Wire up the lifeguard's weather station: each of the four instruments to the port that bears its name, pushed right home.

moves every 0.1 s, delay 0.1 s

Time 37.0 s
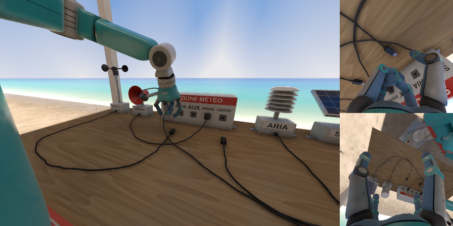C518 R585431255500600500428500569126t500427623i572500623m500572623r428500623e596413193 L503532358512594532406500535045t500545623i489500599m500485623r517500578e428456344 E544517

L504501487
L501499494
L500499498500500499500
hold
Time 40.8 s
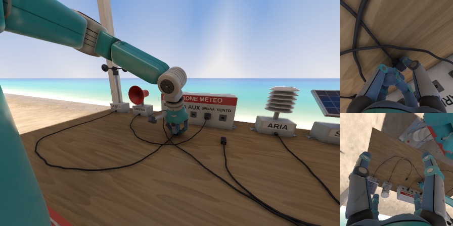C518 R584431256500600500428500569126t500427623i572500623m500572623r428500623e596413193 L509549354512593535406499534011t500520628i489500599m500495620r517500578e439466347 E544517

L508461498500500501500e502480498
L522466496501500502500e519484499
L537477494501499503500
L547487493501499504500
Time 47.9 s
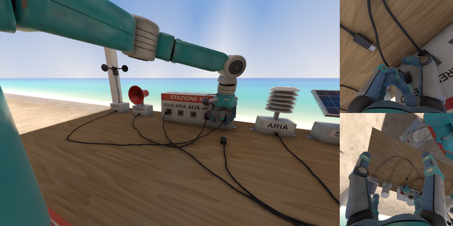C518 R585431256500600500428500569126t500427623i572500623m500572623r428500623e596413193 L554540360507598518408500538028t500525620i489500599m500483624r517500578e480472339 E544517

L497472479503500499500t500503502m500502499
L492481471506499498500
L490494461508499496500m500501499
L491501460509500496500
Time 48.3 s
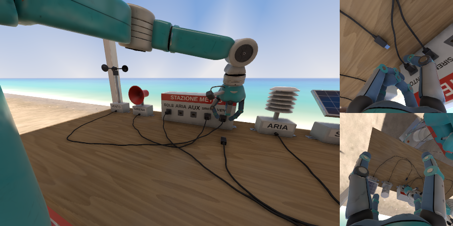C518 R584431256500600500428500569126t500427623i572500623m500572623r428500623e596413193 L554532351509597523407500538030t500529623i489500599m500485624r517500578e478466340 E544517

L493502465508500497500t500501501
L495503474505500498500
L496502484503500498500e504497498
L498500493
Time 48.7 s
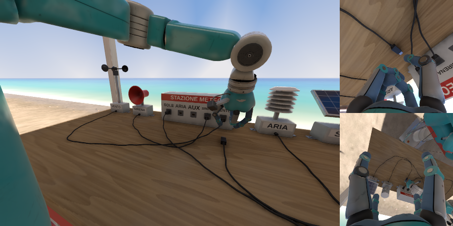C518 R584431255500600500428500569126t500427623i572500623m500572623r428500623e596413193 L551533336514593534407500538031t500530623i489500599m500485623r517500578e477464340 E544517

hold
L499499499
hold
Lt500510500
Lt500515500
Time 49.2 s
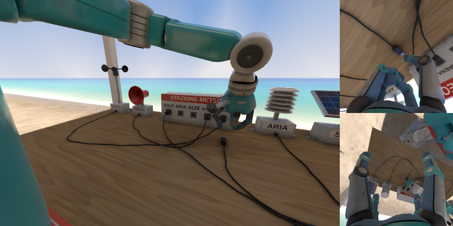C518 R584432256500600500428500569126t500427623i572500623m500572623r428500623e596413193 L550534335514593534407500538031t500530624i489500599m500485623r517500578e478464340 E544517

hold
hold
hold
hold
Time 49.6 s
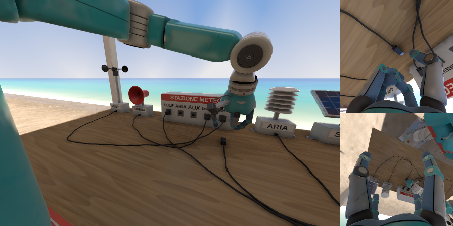C518 R584431256500600500428500569126t500427623i572500623m500572623r428500623e596413193 L550534335514593534407500538046t500545624i489500599m500485623r517500578e477464340 E544517

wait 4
L500504500
L501511501
L502520503
L502526505
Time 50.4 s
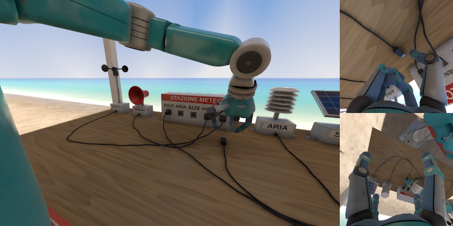C518 R584431255500600500428500569126t500427623i572500623m500572623r428500623e596413193 L551536335514593534407500538046t500545624i489500599m500485623r517500578e478465340 E544517

L501525504
L500520502
L500513501
L500509500
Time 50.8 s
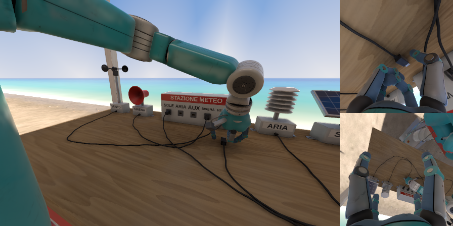C518 R584431256500600500428500569126t500427623i572500623m500572623r428500623e596413193 L551548337514593534407500537046t500545624i489500599m500485623r517500578e479472339 E544517

L500504499
hold
hold
Lt500495500m500509499
Lt500479500m500512496
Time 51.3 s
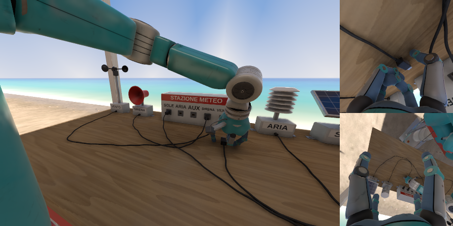C518 R584431256500600500428500569126t500427623i572500623m500572623r428500623e596413193 L552550337514593534407500538046t500545624i489500599m500485623r517500578e480474339 E544517

Lt500485503m500513495
Lt500485502
Lt500483499m500504498
Lt500482498
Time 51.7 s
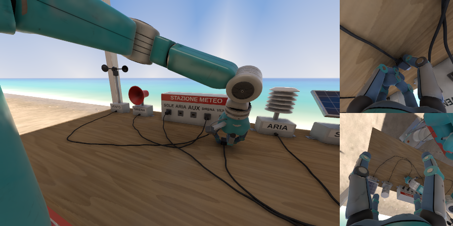C518 R584431255500600500428500569126t500427623i572500623m500572623r428500623e596413193 L552550337514593534407500538015t500527626i489500599m500498619r517500578e480474339 E544517

Lt500481497m500503499
L500500499500500500500t500482495m500508496
Lm500513493
Lm500516490
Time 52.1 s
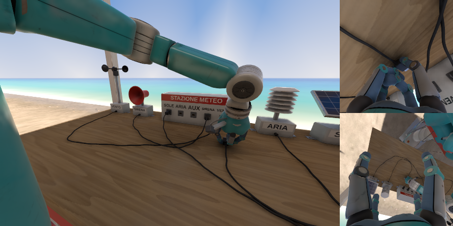C517 R584431255500600500428500569126t500427623i572500623m500572623r428500623e596413193 L552549337514593535407500537012t500519628i489500599m500493622r517500578e480474339 E544517

Lm500516489
Lm500516489
L500500499m500516489
L500494500
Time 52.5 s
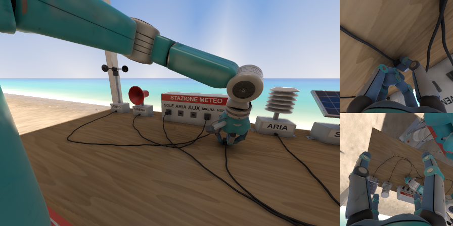C517 R584432255500600500428500569126t500427623i572500623m500572623r428500623e596413193 L552549337514593535407500537011t500520628i489500599m500495621r517500578e480474339 E544517

L499485500
L498472501500500500500
Re499500500 L494463503e492476503
L483466511501499502500
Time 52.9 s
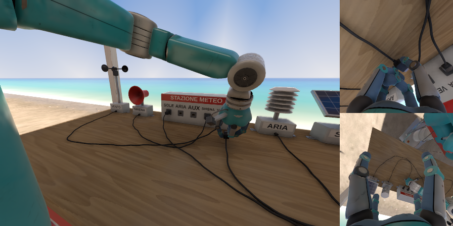C518 R584431255500600500428500569126t500427623i572500623m500572623r428500623e596413193 L551541337514593534407500537011t500520628i489500599m500496620r517500578e479470340 E544517

L471474519501499503500
L463485525501499504500
L459494527502498504500
L458498527502498505500
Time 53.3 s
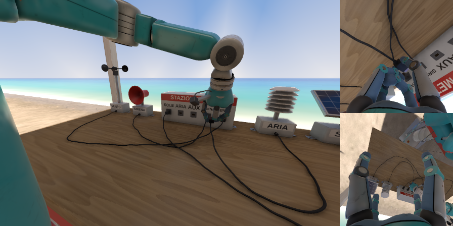C518 R584431256500600500428500569126t500427623i572500623m500572623r428500623e596412193 L538532346509593536407495536011t500520628i489500599m500496620r517500578e468462343 E544517

L457499529502499505500
L457499529501499505500e464494504
L459499528501498504500e467494502
L465501527502498504500e474495500
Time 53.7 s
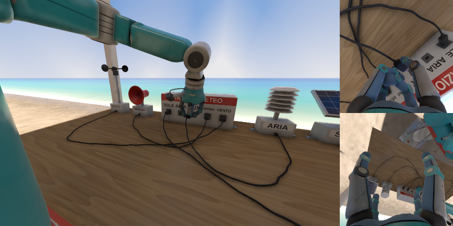C518 R584431256500600500428500569126t500427623i572500623m500572623r428500623e596413193 L519532359502592538407488534011t500520628i489500599m500496620r517500578e452460346 E544517

L472505526502499504500
L486509524
L498511521
L504509516
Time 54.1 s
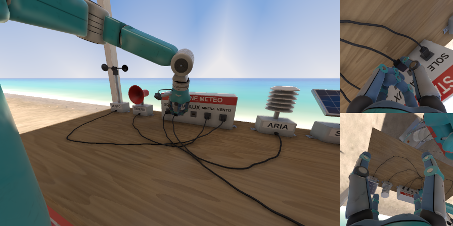C518 R584431255500600500428500569126t500427623i572500623m500572623r428500623e595412193 L510535370498592540407483532011t500520628i489500599m500496620r517500578e444459346 E544517

L505503511
L503499505
hold
hold
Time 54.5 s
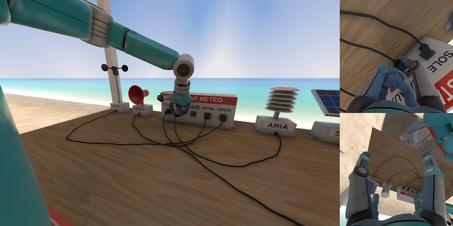C518 R584431256500600500428500569126t500427623i572500623m500572623r428500623e595412193 L511537375497592540407483532011t500520628i489500599m500496620r517500578e446461346 E544517

hold
hold
hold
L500498499
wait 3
L501500502501498501500
L503501505501496502500
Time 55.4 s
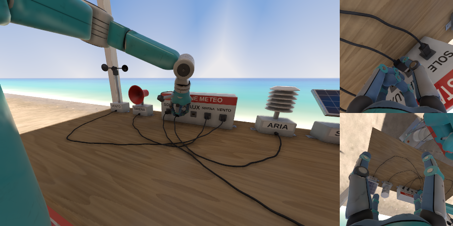C518 R584431256500600500428500569126t500427623i572500623m500572623r428500623e595412193 L512537375497591540407483532011t500520628i489500599m500496620r517500578e446461346 E544517

L503501507501497502500
L503500508
L503499509
L503498509
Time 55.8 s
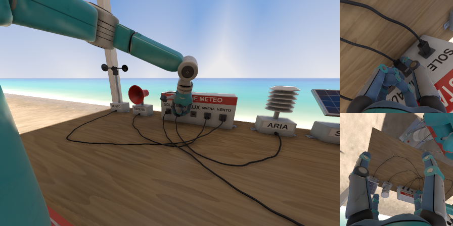C518 R584431256500600500428500569126t500427623i572500623m500572623r428500623e595412193 L513538378494591541406481528011t500520629i489500599m500496620r517500578e450462346 E544517

L504498510
L504499510
L502499506
L500499500
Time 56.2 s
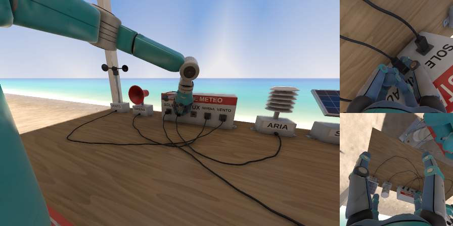C517 R584431255500600500428500569126t500427623i572500623m500572623r428500623e595412193 L514537381493591541406480528011t500520629i489500599m500496619r517500578e451463347 E544517

hold
hold
Lt500498498m500491502
Lt500512498m500492500
Lt500513498m500492500
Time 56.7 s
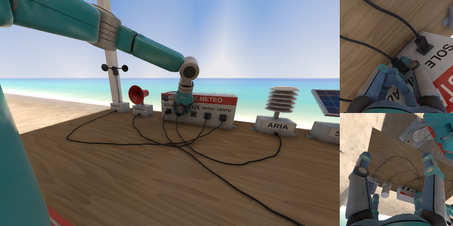C518 R584431255500600500428500569126t500427623i572500623m500572623r428500623e595412193 L514537381494591541406480528012t500521628i489500599m500495620r517500578e451463347 E544517

Lt500515498m500490501
Lt500513498m500494503
Lt500501497m500497503
Lt500493497m500500502
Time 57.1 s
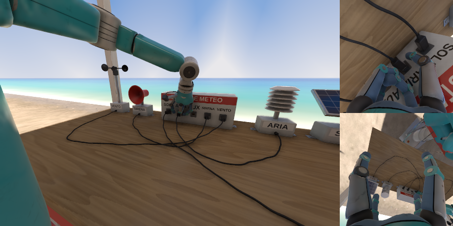C518 R584431255500600500428500569126t500427623i572500623m500572623r428500623e595412193 L514537381494591541406481528039t500537626i489500599m500484621r517500578e451463346 E544517

Lt500491498
Lt500494499
Lt500498500
Lm500501500
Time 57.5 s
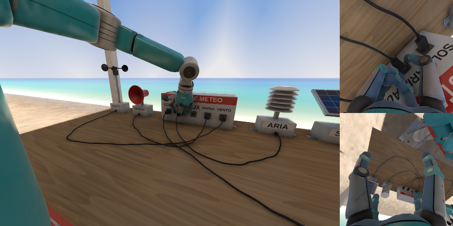C518 R584431255500600500428500569126t500427623i572500623m500572623r428500623e595412193 L514538381494591541406481528032t500530623i489500599m500484623r517500578e451463346 E544517

hold
L499498499499500500500
L497499497497501499500
L495499496494502497500
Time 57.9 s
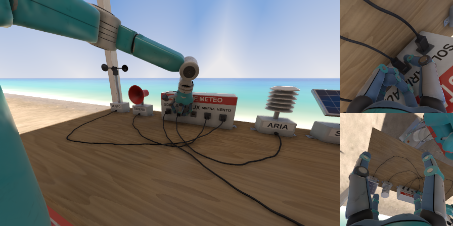C518 R584431255500600500428500569126t500427623i572500623m500572623r428500623e595412193 L514537381494591540406481529031t500530623i489500599m500485623r517500578e451463346 E544517

L492500493489503495500
L490500491486504494500
L490501492487504493500
L490502495490503494500
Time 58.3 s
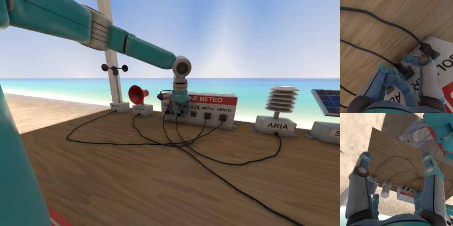C518 R584431255500600500428500569126t500427623i572500623m500572623r428500623e595412193 L511538378503597525407494536031t500529623i489500599m500485623r517500578e444463347 E544517

L490503499494502497500
L491504503
L494501506
L497498507
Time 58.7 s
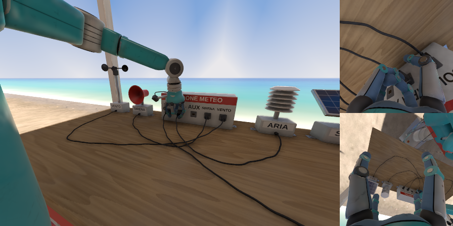C518 R584431255500600500428500569126t500427623i572500623m500572623r428500623e595412193 L508540378507598517408500538031t500530623i489500599m500485623r517500578e439464347 E544517

L500497507
L502497508m500501500
L502496510m500502500
L503496511m500503500
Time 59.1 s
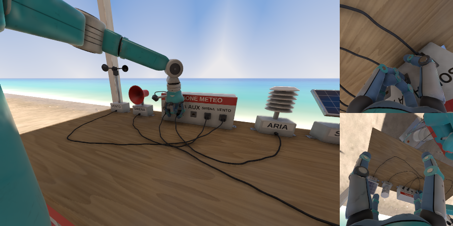C517 R584431255500600500428500569126t500427623i572500623m500572623r428500623e595412194 L507540380507598517408500538032t500530623i489500599m500484623r517500578e439465347 E544517

L504496510m500505499
L504498507m500507498
Lt500499499m500509496
L501497507t500500499m500508496
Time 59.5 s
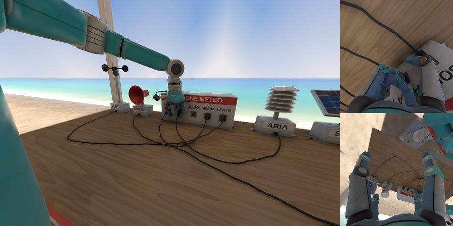C517 R584431255500600500428500569126t500427623i572500623m500572623r428500623e595412194 L508540381507598516408500539031t500529623i489500599m500484624r517500578e441466347 E544517

Lt500501500m500507495e502497500
hold
Lm500505496
Lm500505497
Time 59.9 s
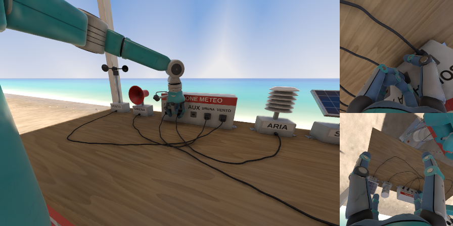C517 R584431255500600500428500569126t500427623i572500623m500572623r428500623e595412194 L509540381507598516408500539030t500529623i489500599m500486622r517500578e441465347 E544517

L499496507t500498499m500504499
L499498502t500494497m500504500
L499498496t500492495m500504501
L503495490t500498499
L505488485t500503502m500502500
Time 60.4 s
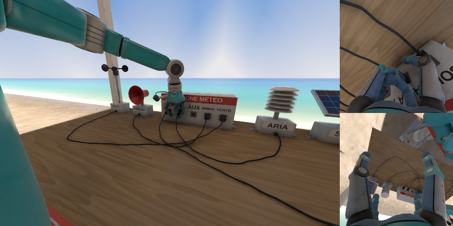C518 R584431255500600500428500569126t500427623i572500623m500572623r428500623e595412193 L508540380507598517408500538024t500524620i489500599m500486623r517500578e440465347 E544517

L502476483t500506504m500499500
L496467482m500497500
L490466477t500503501
L487468470e481481494
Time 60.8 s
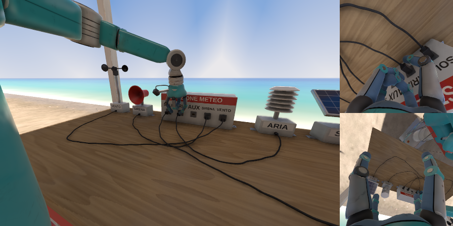C518 R585431255500600500428500569126t500427623i572500623m500572623r428500623e595412193 L509532373507598518407500538027t500528622i489500599m500487623r517500578e437460346 E544517

L485470465e481481493
L484473464e480483492
L485476466500500500500
L487479471
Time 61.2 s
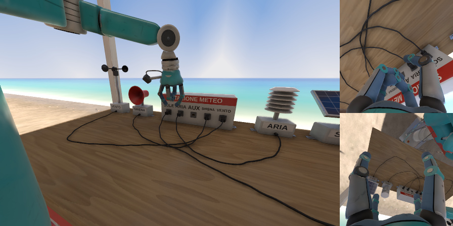C517 R584431256500600500428500569126t500427623i572500623m500572623r428500623e596413193 L503520359507598518407500538030t500529623i489500599m500485623r517500578e428453343 E544517

L491484480
L495490487t500501501
L497495494
L499497498
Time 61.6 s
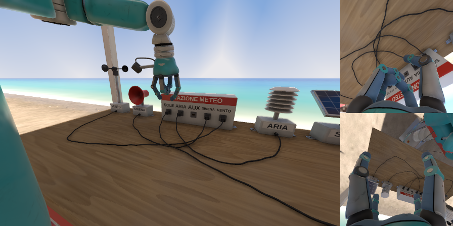C518 R584431255500600500428500569126t500427623i572500623m500572623r428500623e596412193 L499513349508598518407500538030t500529623i489500599m500485623r517500578e424449340 E544517

hold
hold
hold
hold
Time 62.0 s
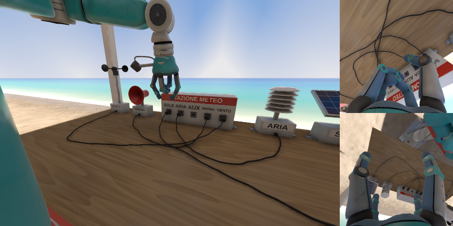C518 R584431256500600500428500569126t500427623i572500623m500572623r428500623e596412193 L499512349507598517407500538031t500530624i489500599m500485623r517500578e423449340 E544517

hold
hold
hold
hold
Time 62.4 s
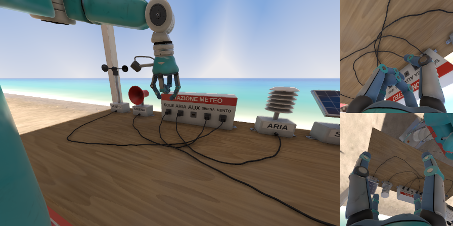C518 R584431255500600500428500569126t500427623i572500623m500572623r428500623e596412193 L499512349507598517407500538031t500530624i489500599m500485623r517500578e423449340 E544517

hold
hold
hold
hold
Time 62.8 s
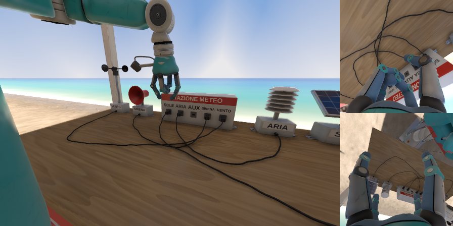C518 R584431255500600500428500569126t500427623i572500623m500572623r428500623e596412193 L499512349507598517407500538031t500530624i489500599m500485623r517500578e423449340 E544517

done
